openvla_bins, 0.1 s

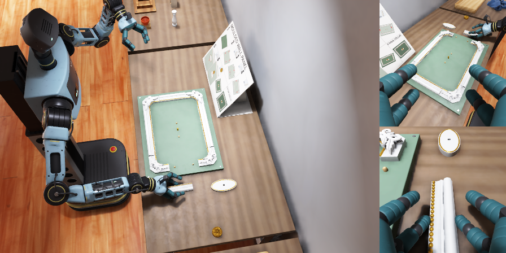R -52 276 1540, 81 18 56, 17 84 -52, 56, tips 19 -36 131, 19 36 131, -19 23 133, -19 -24 132. L -235 -386 1574, 53 84 11, -77 54 -34, 63, tips 19 40 131, 19 -39 131, -19 -39 131, -19 39 131. Base. Camera 1486, 1 -53 -85

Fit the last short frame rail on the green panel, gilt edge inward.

128 127 126 128 128 128 126 128 128 128 128 128 128 128 128 128 128 128 128 128 128 128 128 128 128 143 128 128 128 128 128 128 128 128 128 128 128 128 128 128 128
